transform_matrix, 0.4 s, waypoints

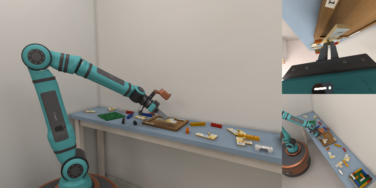R 403 -415 70, 28 -73 -62, 94 35 0, 10. Camera -596 -708 373, 90 41 -15, 42 -91 0
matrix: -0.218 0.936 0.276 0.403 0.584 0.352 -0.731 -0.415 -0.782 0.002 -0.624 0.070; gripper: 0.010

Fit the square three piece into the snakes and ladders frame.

matrix: -0.219 0.935 0.277 0.405 0.588 0.353 -0.727 -0.411 -0.778 0.004 -0.628 0.054; gripper: 0.000
